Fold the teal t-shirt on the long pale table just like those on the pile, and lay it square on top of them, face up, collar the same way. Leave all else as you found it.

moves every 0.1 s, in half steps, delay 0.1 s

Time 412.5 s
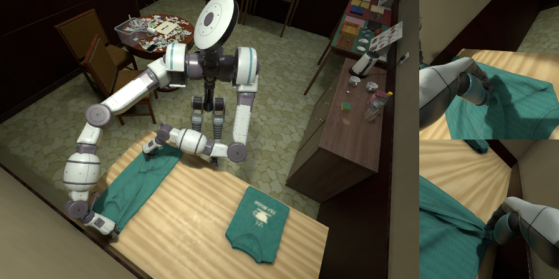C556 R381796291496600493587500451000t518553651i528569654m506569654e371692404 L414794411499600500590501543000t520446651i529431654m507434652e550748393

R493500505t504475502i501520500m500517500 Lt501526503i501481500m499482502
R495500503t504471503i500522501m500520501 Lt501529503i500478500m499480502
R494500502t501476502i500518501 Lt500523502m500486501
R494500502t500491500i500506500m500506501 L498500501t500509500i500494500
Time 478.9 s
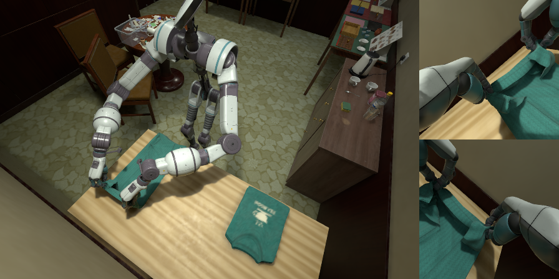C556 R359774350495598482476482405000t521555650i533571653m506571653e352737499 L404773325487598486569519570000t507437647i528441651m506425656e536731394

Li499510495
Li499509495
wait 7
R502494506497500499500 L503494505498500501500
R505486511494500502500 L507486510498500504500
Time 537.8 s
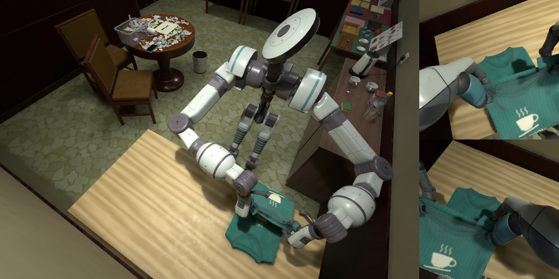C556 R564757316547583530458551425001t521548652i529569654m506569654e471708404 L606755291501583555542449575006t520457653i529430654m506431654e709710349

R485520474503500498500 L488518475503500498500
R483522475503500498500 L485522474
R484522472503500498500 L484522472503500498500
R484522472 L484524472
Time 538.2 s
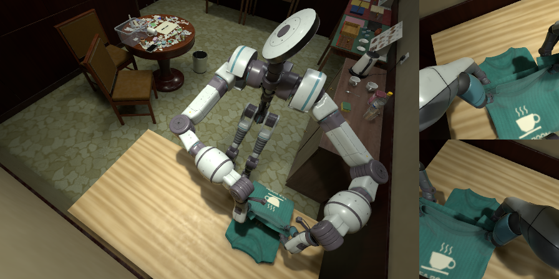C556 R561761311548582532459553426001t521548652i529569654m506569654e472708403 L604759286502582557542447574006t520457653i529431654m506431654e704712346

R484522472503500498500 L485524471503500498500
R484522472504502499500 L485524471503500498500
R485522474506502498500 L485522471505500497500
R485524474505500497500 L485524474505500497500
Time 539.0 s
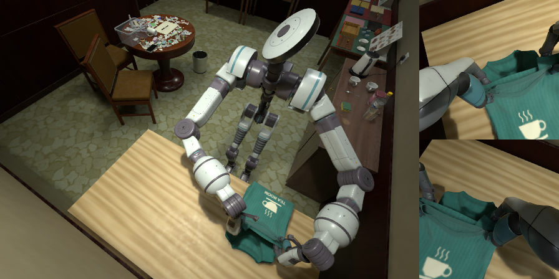C556 R556770300551578538461560430001t521548652i529569654m506569654e479711399 L597769275506578563539440570006t520457653i529431654m506431654e688718340

R486522476505500497500 L486524476503500498500
R485518479 L488520479503500498500
R488520482504500499500 L489520481505500497500
R489516483 L492516484
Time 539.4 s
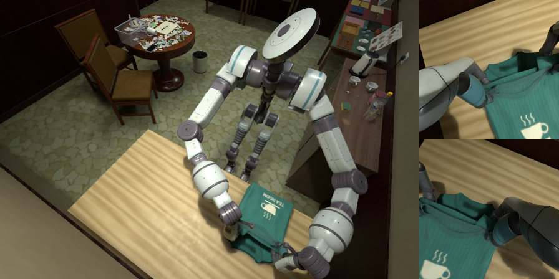C556 R553774295552575540462563432001t521548652i529569654m506569654e483712396 L595773271507575565538438568006t520457653i529431654m506431654e680720337

R493512486502502499500 L493512486503500498500
R493510490502502499500 L495510489
R495506493502500499500 L494506492
R497502495
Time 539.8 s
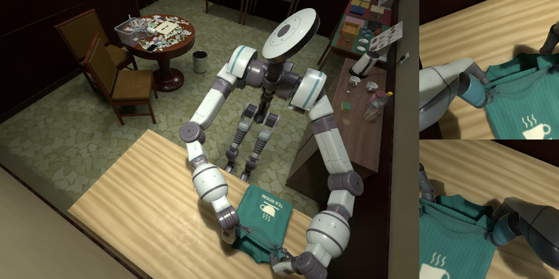C556 R551777293553574542462564433001t521548652i529569654m506569654e486712395 L593775268508574567538436567006t520457653i529431654m506431654e675720335

hold
hold
L502500499
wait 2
R496502498 L499502498
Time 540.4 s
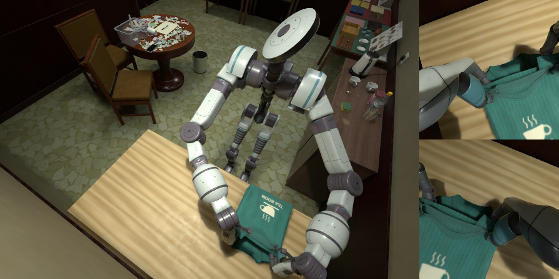C556 R551777292553574542463564433001t521548652i529569654m506569654e487712394 L593776268508574567538436567006t520457653i529431654m506431654e675720335

R495504496 L498502497
R494504495 L495504493
R495504493 L496506491
R494506492 L496508491
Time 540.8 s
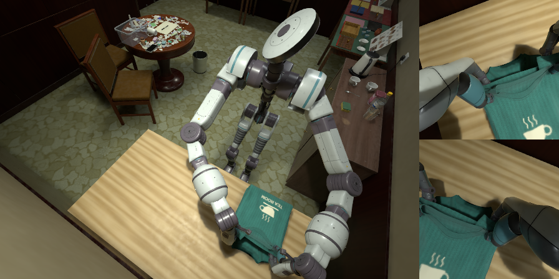C556 R551778291553574542463564433001t521548652i529569654m506569654e487712394 L592776267508574567538436567006t520457653i529431654m506431654e674720335

R492508491 L493508490
R490510490 L492508488502500499500
R490508490 L492510488
R492510488 L493510490
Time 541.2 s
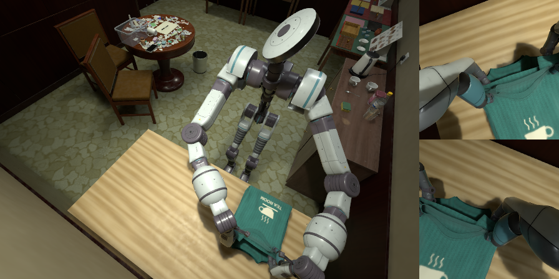C556 R549779290553574542463564433001t521548652i529569654m506569654e489713393 L591778265508574567537435566006t520457653i529431654m506431654e671721334

R492508488 L495508489
R493510490 L495506489
R492508491 L493508490
R493508493 L494508492
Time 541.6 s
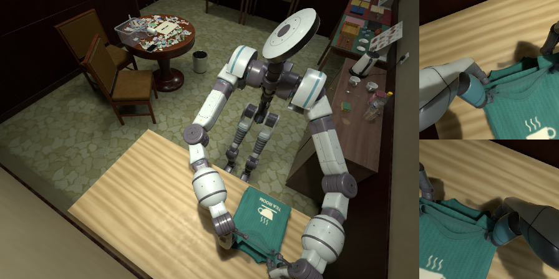C556 R548781288553574542463564433001t521548652i529569654m506569654e491713392 L590780263508573567537435566006t520457653i529431654m506431654e667721333

R494506495 L495506493
R497504495 L498504494
L498504497
hold
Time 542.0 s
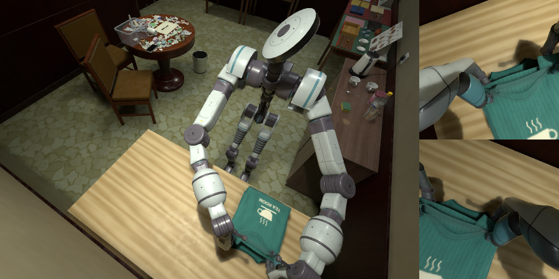C556 R547782286553574542463564433001t521548652i529569654m506569654e492713392 L589781262508574567537435566006t520457653i529431654m506431654e665721332

hold
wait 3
R498500497 L499500498
R498500494501502502500 L498500497498500501500
R497502492 L495500496
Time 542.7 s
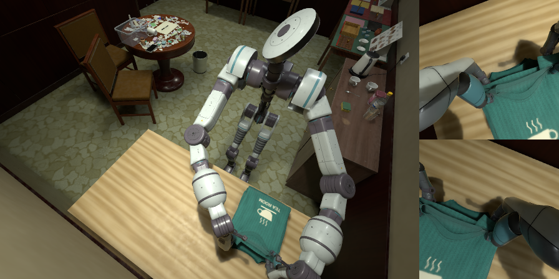C556 R547782286553574542463564433001t521548652i529569654m506569654e492713391 L589781262508574567537435567006t520457653i529431654m506431654e665721332

R498502494i500484494 L495502496
Rt502516495i500489496m500496498 Lt503480493i501511496m500504498
R500498500t501505499i500497499m500500499 L500500500t502491498i501503499m500499500
R501498502t500493501i500506500m500506500 L501496502t501503500i501494501m500493501
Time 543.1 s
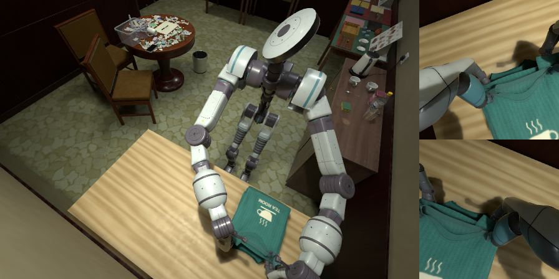C556 R547783285553574542462564434002t522547652i530570654m506569654e494712391 L588781261508574567538436567007t521457653i529430654m506430654e664721332

R502496503t500496501i500503501m500503501 L502496503t501500500i500496500m500497500
R503496505t499493501i500505500m500506501 L502496503t501503500i500494500m500495500
R503496505m500504501 L503496505t500501500i500497500m500498500
R503496505t500495500i500504500m500505500 Lt500505500i500494500m500496500
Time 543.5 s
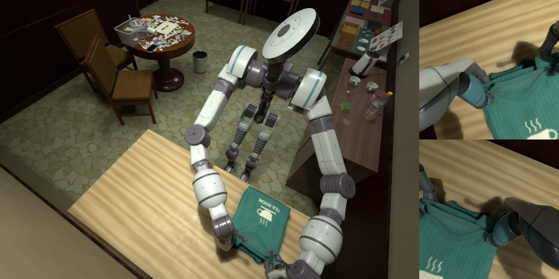C556 R547782286553574541462564434013t521541654i530575655m506575655e493712391 L588780262508574567538436567016t522460653i530424654m506424654e665721332

R502496503t500500499i501500500m500501500 L502496503t500502500i500498500m500499500
R502496503t500498500i500502500m500503500 L502496503t500504500i500497500m500496500
R502496503t500499500i500501500m500501500 L503496505t500501500i499500500m500498500
R503496505t500495500i500505500m500504500 L503496505t500505500i500497500m500495500
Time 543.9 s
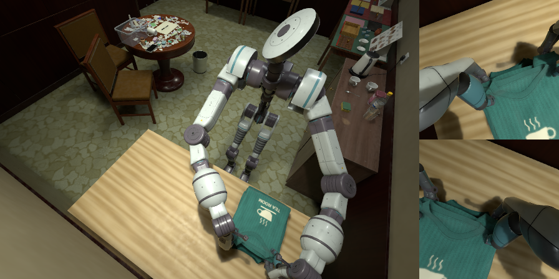C556 R547781287553574541462564434018t521539653i530577655m506578655e492712391 L589780263508574567538436567023t521463653i530420655m506421654e666721333

R503496505t500499500i500501500m500501500 L502496503t500501500i500499500m500499500
R503496505t500496500i500504500m500503500 L502494503t500504500i500496500m500496500
R502496503t500499500i500501500m500501500 L501496504t500501500i500499500m500499500
Rt500495500i500504500m500504500 L502496503t500505500i500496500m500496500
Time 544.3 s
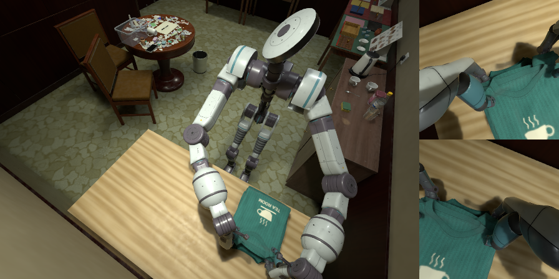C556 R548780288553574541462564434025t521535653i530581655m506581655e491713392 L589779263508574567538436567029t521466653i530417655m506417655e667721333

R501498502t500493500i500506500m500507500 Lt500507500i500494500m500494500
R499498498t500490500i500509500m500510500 L499498498t500508500i500493500m500493500
R495498493m500507500 L495500493i500495500
R491500487498500501500e501490494 L491500487498500501500
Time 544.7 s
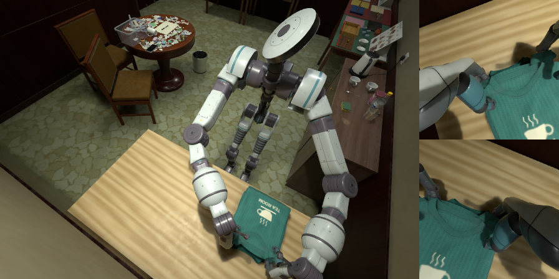C556 R548780287553574542462564434041t521527653i530589655m506589655e491712392 L589778264508574567538436567043t521474653i530410655m506410655e668721333

R490500482496500501500e503490493 L489500481497500502500m500499500e490492492
R488500479492500503500 L488502479494500502500
R486498476492500506500 L489498476491500504500
R486500476490500507500 L486500476489500505500
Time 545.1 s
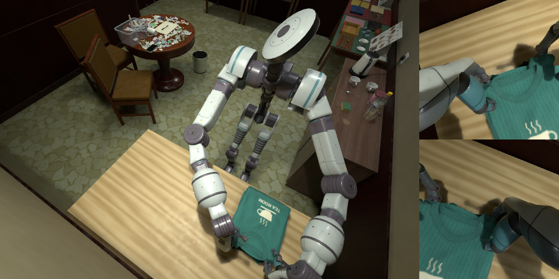C556 R546780284552576540461562432046t521525653i530591655m506591655e491711391 L587778260507576565538438568046t521475653i530409655m506409655e665720332

R488502475487500506500 L486500476488500508500
R488498475486500507500 L485498474486500507500
R486496476486500507500 L486498476486500507500
R487492477486500507500 L487492477486500507500
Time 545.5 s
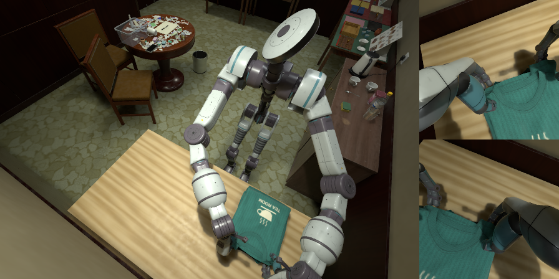C556 R543780278548581533458554427046t521525653i530591655m506591655e492710390 L584779254503581558541446574046t521475653i530409655m506409655e664720332

R489490481486500507500 L489490481487500509500
R492484484487500509500 L492484484486500507500
R493478486487500509500 L494480487486500507500
R493470490487500506500 L496470491487500506500
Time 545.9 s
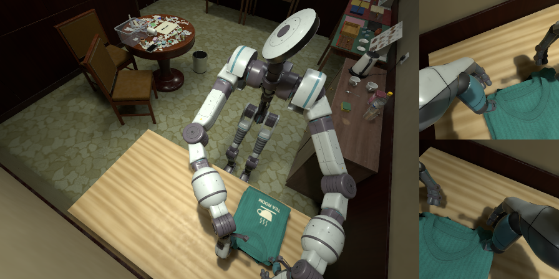C556 R541778274543587525456545422046t521525653i530591655m506591655e490709391 L582776250499586550544455578046t521475653i530409655m506409655e666720332

R494468495491500504500e480482506 L498468494492498506500
R498476497 L496478498
R501490497498500501500 L497492499498500501500
R500504500
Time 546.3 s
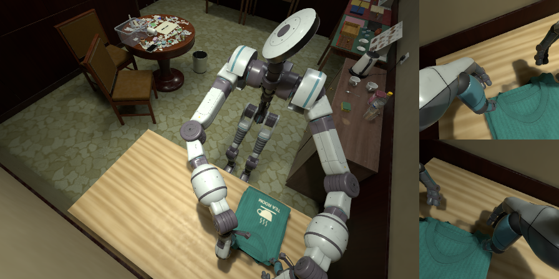C556 R540772273541589520455539420046t521525653i530591655m506591655e487706391 L581771249496589546545461581046t521475653i530409655m506409655e669719333

hold
hold
R499492503 L502492499
R496488505 L506488498
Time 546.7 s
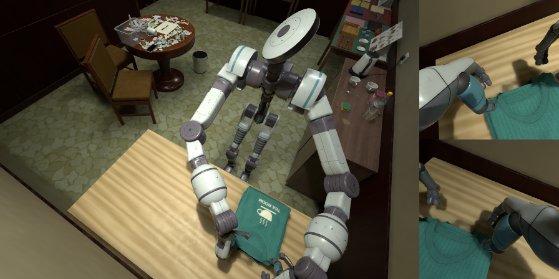C556 R540773273541589520454539420046t521525653i530591655m506591655e487706391 L581771249496589545545461580046t521475653i530409655m506409655e669719333

R493482505 L509482496
R492480506 L511480498
R492474510498500501500 L513474498499500503500
R492468513 L516470499
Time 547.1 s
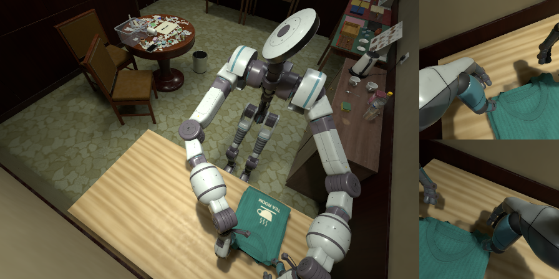C556 R538769274541589520454539420046t521525653i530591655m506591655e485705392 L583768248496589545545461580046t521475653i530409655m506409655e670718332

R493464514 L517466500498500501500
R497462514 L514462503
R500460514499500498500e477480509 L513458508498500501500
R507458517497500499500 L511456512e527480501
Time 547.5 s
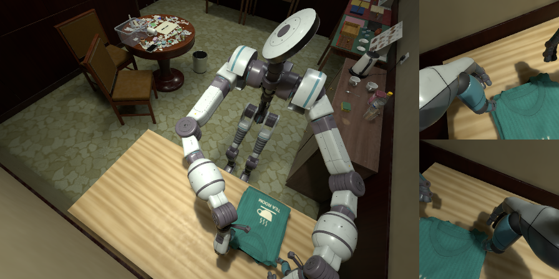C556 R537762277540590519454538420046t521525653i530591655m506591655e481702394 L586761248495590544545463581046t521475653i530409655m506409655e673716333

R510452522 L512452521498500501500e531480503
R516446528498498501500 L515446526
R520446533 L520448533498500501500
R522452536498500501500 L522452536
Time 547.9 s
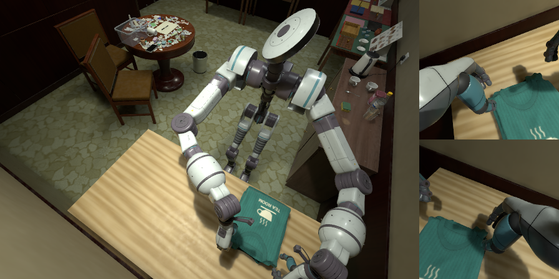C556 R540752281540590517454536418046t521525653i530591655m506591655e476698396 L588751253494590543545464582046t521475653i530409655m506409655e679713333

R520454537 L521454539498500501500
R523458540498500501500 L521456539
R524464542 L521462541499500503500
R524468542498498501500e480484514 L524466542499500503500
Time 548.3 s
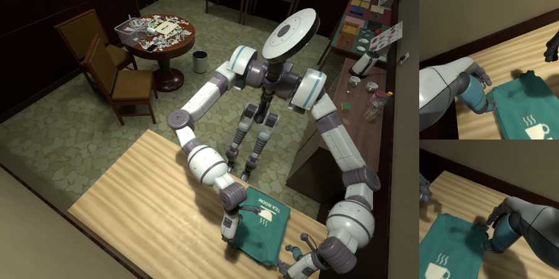C556 R544743289539591515453534418046t521525653i530591655m506591655e472695399 L593742260494591541546466582046t521475653i530409655m506409655e688710336

R525470544497498502500e480484514 L526470545497500502500
R526472545497500502500e480486514 L526470545497500502500
R528476551497500502500e482492512 L527476550497500502500
R528476551497500502500e483492514 L526476552498500504500
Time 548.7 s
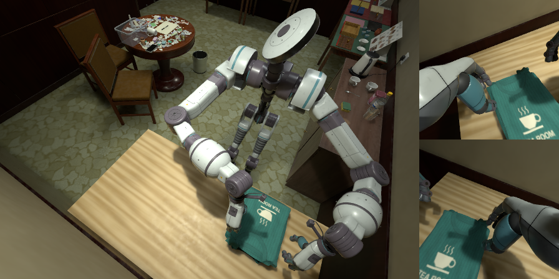C556 R549738298537592513453531417046t521525653i530591655m506591655e468692402 L598736269492592539546469583046t521475653i530409655m506409655e698707341

R526478552497500502500e483492514 L527476554498500504500
R527480554498500501500e485492513 L527478554497500502500
R528486556498498501500 L526486555497502502500
R527486554497498502500 L526486555497502502500
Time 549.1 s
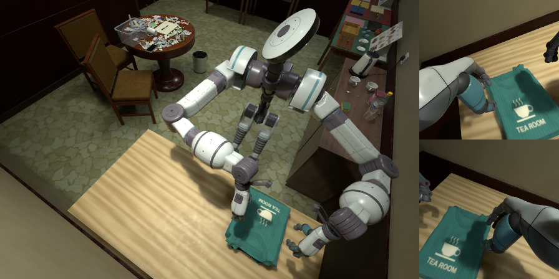C556 R554733309536593510453528416046t521525653i530591655m506591655e464691405 L603732280490593536546473584046t521475653i530409655m506409655e710703347

R523490552497500502500 L523490552498500504500
R522494550497500502500 L523492547498500504500
R520494544497500502500 L519492545497500502500
R517494539e493492507 L517494542497500502500
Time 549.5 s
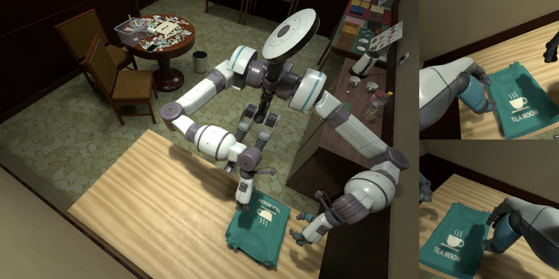C556 R559731319534594507452524415046t521525653i530591655m506591655e461691408 L608730290488594533548476585046t521475653i530409655m506409655e720697355

R513496537499500503500 L513496537
R511498534498500501500 L511496531499500503500
R510500529498498501500 L509500528498500501500
R507500524 L508500526
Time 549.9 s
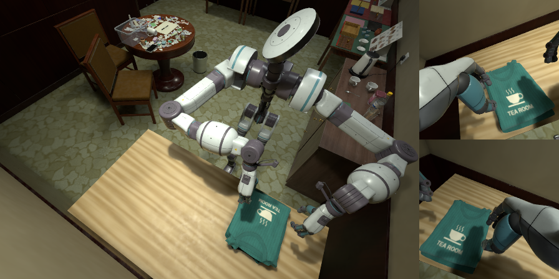C556 R561731326533594505452522415046t521525653i530591655m506591655e460690409 L610729297487594531548478585046t521475653i530409655m506409655e727691360

R505498518498500501500 L506500520498500501500
R506500515 L506500515
hold
hold
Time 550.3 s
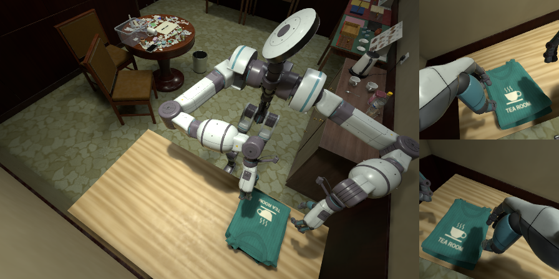C556 R562730330533594504452520415046t521525653i530591655m506591655e459691410 L611729301487595530548479586046t521475653i530409655m506409655e731686364

hold
hold
R500500500
R498500504t501498500i500503500m500503500 L498500504t500503500i500497500m500497500
R493500507t501494500i500506500m500506500 L493500507t500507500i500493500m500493500
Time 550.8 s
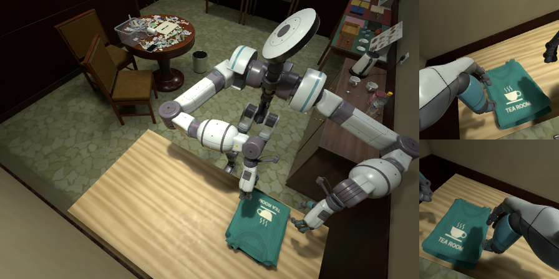C556 R562730330533594505452521415046t521525653i530591655m506591655e459691410 L611729301487594530548479585046t521475653i530409655m506409655e731686364

R486502512t500491500i500509500m500509500 L488500511t500510500i500490500m500490500
R481502515t500489500i500510500m500510500 L483502514t500511500i500489500m500489500
R476502521t500489500i500511500m500511500 L481502518t500511500i500489500m500489500
R471500525t500488500i500511500m500511500e473494528 L476502521t500511500i500489500m500489500
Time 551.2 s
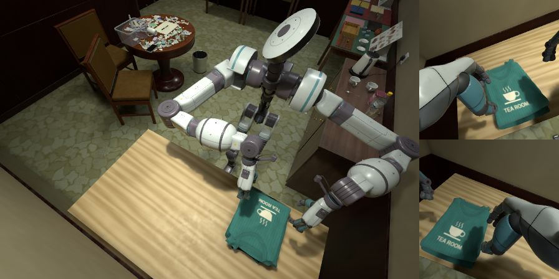C556 R561731331533594504452521415060t521518653i530598655m506598655e457691412 L610729303487594530548479585062t521483653i530401655m506401655e731687363

R466502528t500488500i500511500m500511500 L472502526t501512500i500489500m500489500e490510490
R462502533t500488500i500511500m500511500 L467502530t501512500i500489500m500489500
R457502536t500489500i500511500m500511500 L464500532t500512500i500489500m500489500
R453504542t500489500i500511500m500511500 L459504535t500511500i500491500m500489500
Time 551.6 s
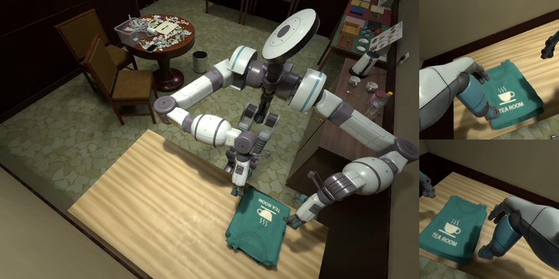C556 R554731337533594504452520415092t521502653i530614655m506614655e451691419 L604729308487594530548479586093t521499653i530385655m506385655e729689361

R449504542t500490499i500511499m500511500 L457504539t500510499i500493500m500489500
R446502544t500492498i500508498m500510499 L453502542t500507499i500493499m500492500
R447502546m500506500e461492568 L453502542t500504499i500495499
R447504546m500503500 L453504542
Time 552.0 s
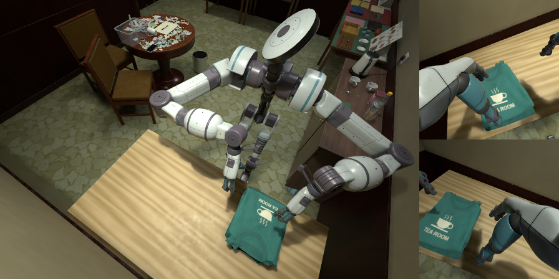C556 R544732345533594504452520415118t521489653i530628654m506628655e444692431 L596730316487594530547479586119t521512652i530373655m505372655e724695358

R447504546 L453504542
R445506547503498501500 L455506540
R445504547 L453504542
R447502546 L453502542
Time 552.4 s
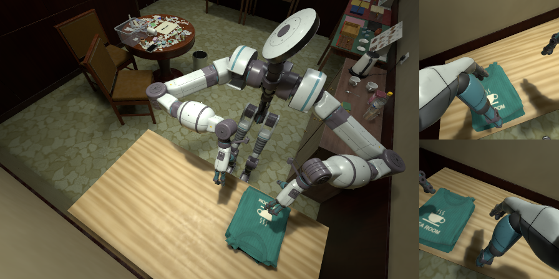C556 R533732355532595504452520415119t521487652i530630653m506631655e437691446 L587731324487594530548479586119t521513652i530372654m505370655e717702353

R447502546e472488580 L453502542
R447502546e476486582 L455504540
R447504546e478488585 L453506542
R447504546e481492586 L453504542
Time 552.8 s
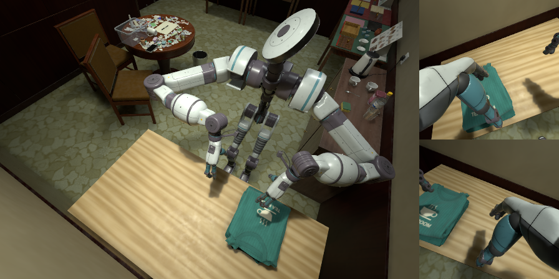C556 R522733364532595505452520414119t521487652i530630653m506631655e431689462 L577731332487594530548479586119t521514652i530372654m505370655e708708348

R446504544e483490584 L453504542
R446502544 L455502540
R449502542 L458502538
R455504540 L462504536
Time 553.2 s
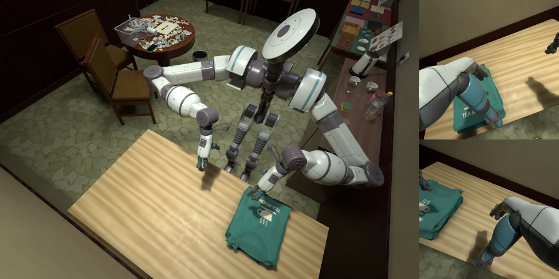C556 R511734373532595505452521414119t521487652i530630653m506631655e428688479 L568732340487594530548479585119t521514652i530372654m505370655e698715343

R462502536 L465504531e456514482
R465502531 L469504529e460512484
R469502526 L474502522
R474502522 L477502520
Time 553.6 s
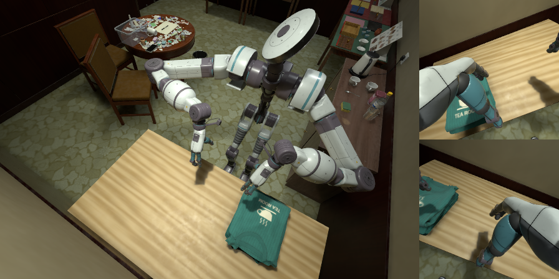C556 R503734380532595505452520414119t521487652i530630653m506631655e427686492 L561733347487594530548479585119t521514652i530372654m505370655e689718340

R478502517 L482502517
R483502514 L486500512
R490502510 L491500508
R493500505
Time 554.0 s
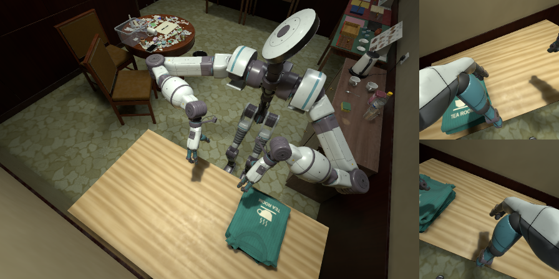C556 R499734384532595505452521415119t521487652i530630653m506631655e427685500 L557733350487594530548479585119t521514652i530372654m505370655e683720338

hold
hold
hold
hold
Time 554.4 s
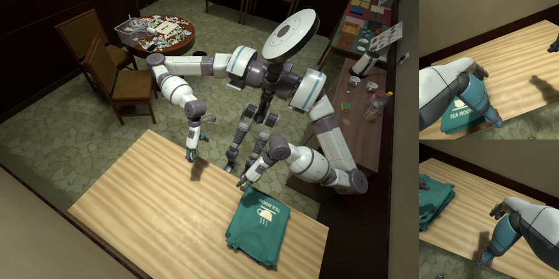C556 R498734385532595505452521415119t521487652i530630653m506631655e427684501 L557733351487594530548479585119t521514652i530372654m505370655e682721338

hold
hold
hold
hold
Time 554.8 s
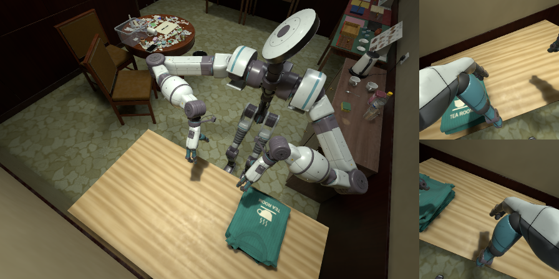C556 R498734385532595505452521415119t521487652i530630653m506631655e427684501 L557733351487594530548479585119t521514652i530372654m505370655e682721338

hold
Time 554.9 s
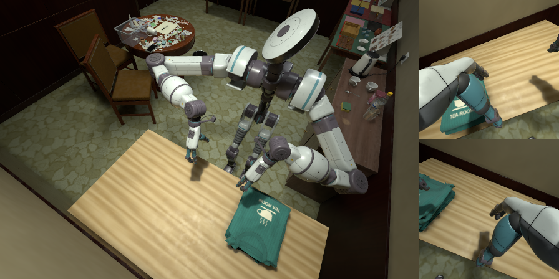C556 R498734385532595505452521415119t521487652i530630653m506631655e427684501 L557733351487594530548479585119t521514652i530372654m505370655e682721338

hold
hold
hold
hold
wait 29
done
